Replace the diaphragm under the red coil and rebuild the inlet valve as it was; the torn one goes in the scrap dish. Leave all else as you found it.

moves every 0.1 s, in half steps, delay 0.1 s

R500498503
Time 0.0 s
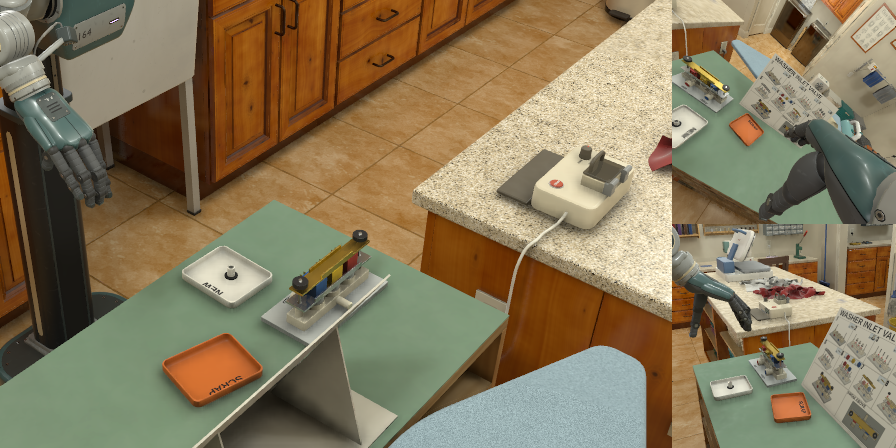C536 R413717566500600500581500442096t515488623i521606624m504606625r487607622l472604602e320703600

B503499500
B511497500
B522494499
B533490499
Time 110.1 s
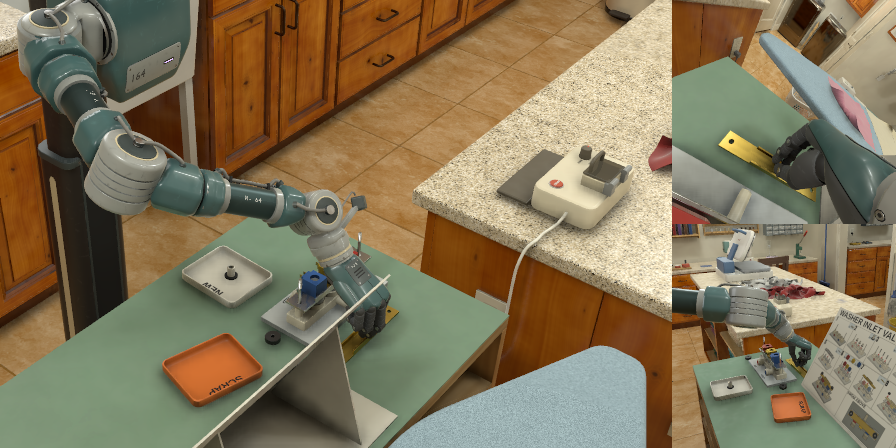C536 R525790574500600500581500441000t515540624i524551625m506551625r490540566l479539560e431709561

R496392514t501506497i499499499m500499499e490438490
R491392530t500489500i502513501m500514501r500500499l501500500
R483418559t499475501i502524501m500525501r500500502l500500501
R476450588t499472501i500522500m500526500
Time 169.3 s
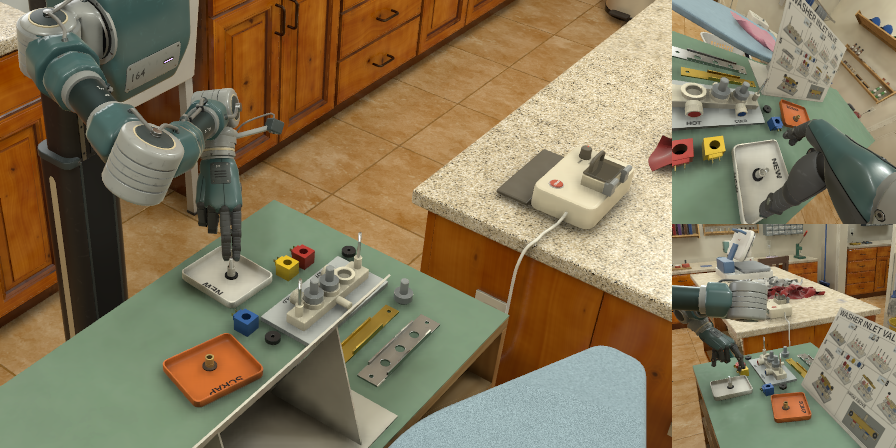C536 R465775611502600492515492401096t515489623i523602626m506599625r490540566l478540559e437708565

hold
hold
R501500502503500500500t500504501i500498500m500496500e495492497
R501500502508500501500t500509501i500492500m500490500e488478489
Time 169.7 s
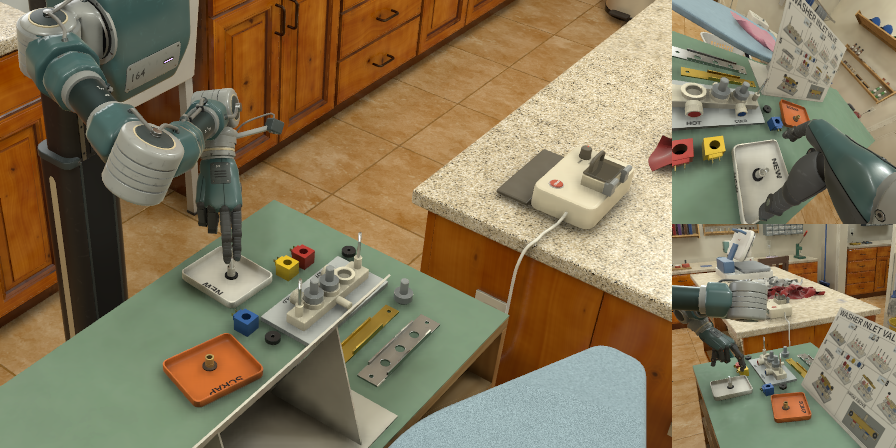C536 R466775611502600492515492401096t515488623i523602626m506606625r490540566l478540559e437708565

R501498502510500503500t500512501i500491500m500489500e490472490
R501500502510500503500t500513501m500489500
R501514502t500512500i501493499m500488500e493494495
R500528503504500502500t500512500i501491500m500488500
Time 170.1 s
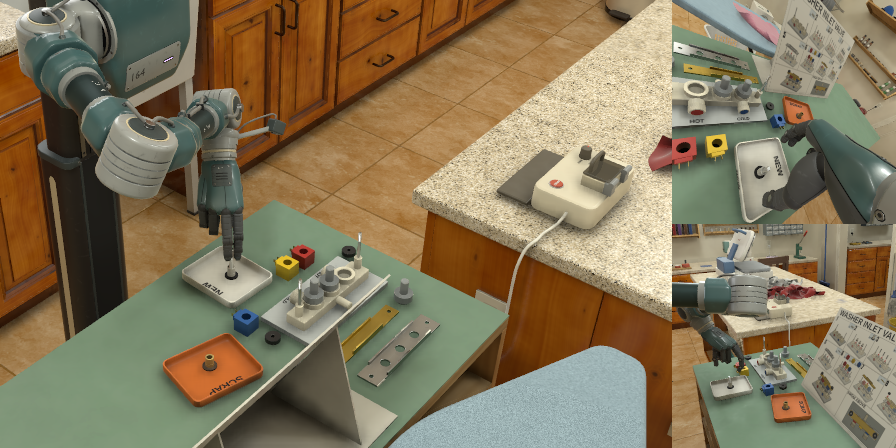C536 R466776611501600499515499401075t515502625i523592626m506593625r490540566l478540559e436704564

R500532503t500511500i500490500m500488500
R500528503500500500500t500511500i500489500m500488500
R498518501t500510500i500489500m500488500
R500508503t500509500i500488500m500488500
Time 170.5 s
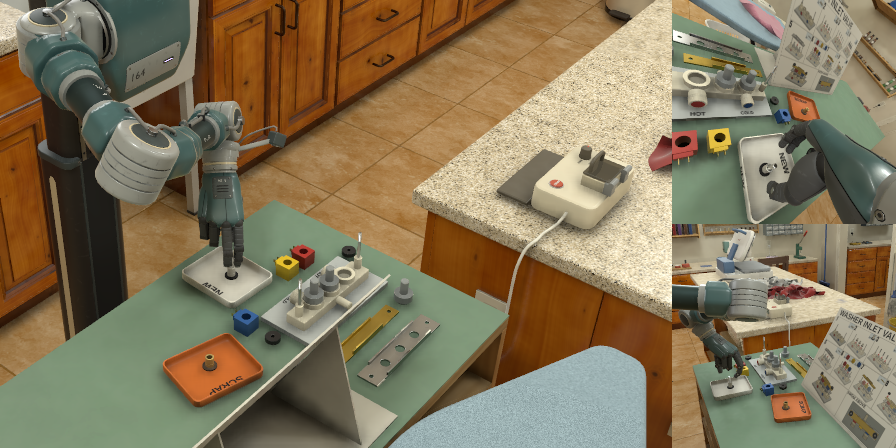C536 R466782611500600500515500401048t515516625i524579626m506577626r490540566l478540559e436707564

Rt500509500i500494500m500494500
Rt500503500i500494500m500496500
Rt500504500i500495500m500496500
Ri500497500m500499500
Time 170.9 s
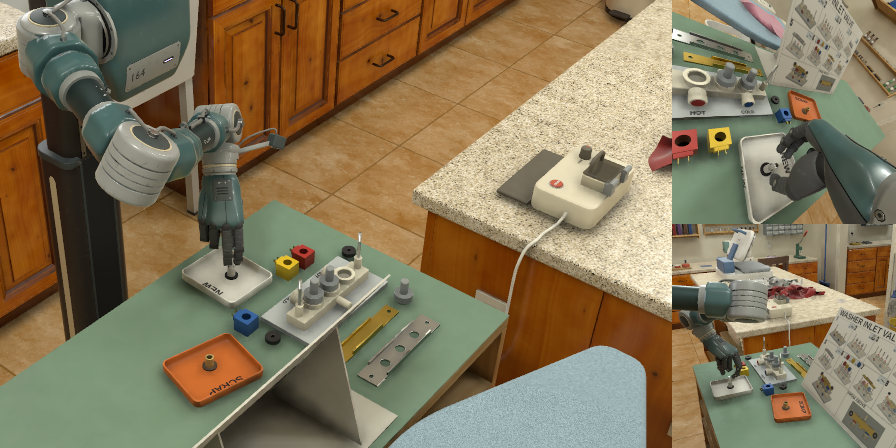C536 R466783611500600500515500401030t515524625i524569626m506569626r490540566l478540559e436708564

Rt500506499i500497499m500497499l501500499
Rt500502500m500499500l500499500
Rt500503499i500497499m500498499
Rt500506498i499496499m500497499r500501498l500500498
Rt500501500i500500501m500499500r500500501l501500500
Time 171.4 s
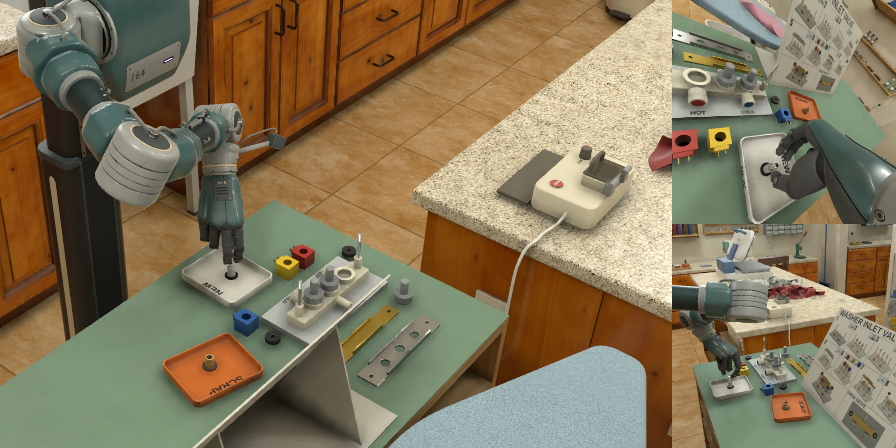C536 R466783611500600500515500401021t515528624i524565625m506565625r490540565l478539559e436708564

Rm500501501
Ri500502501
Rm500501500l500500501
Rt500499500
R500502503
R500510503
R500518503
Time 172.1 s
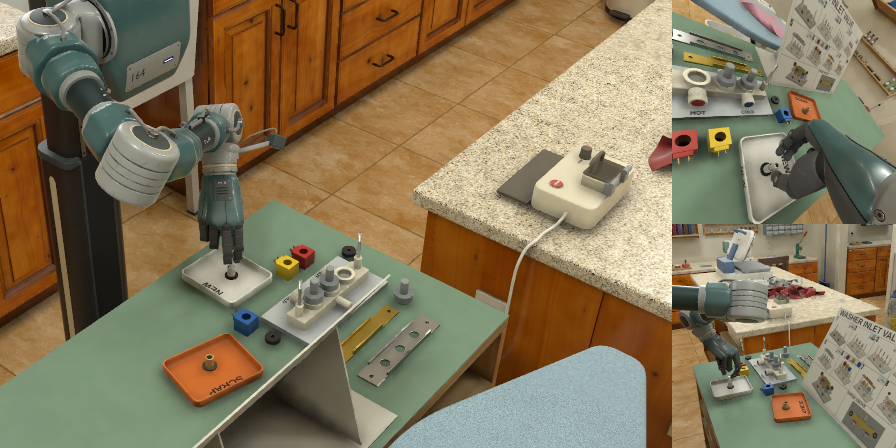C536 R466783611500600500515500401022t515528624i523565626m506565625r491540566l479539560e436708564

R500530503
R498536504
R500530503e505512506
R500518503
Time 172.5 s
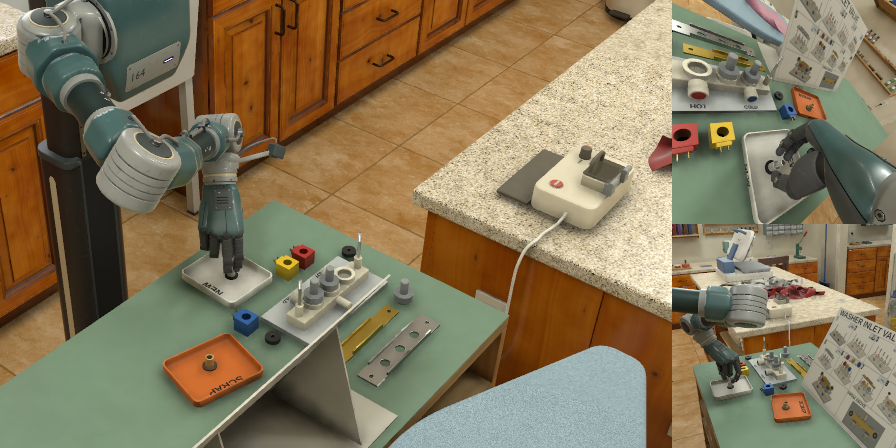C536 R466788611500600500515500401022t515528624i523565626m506565625r491540566l479539560e436712565

R500508503
hold
hold
Rt500503500i500496500m500498500
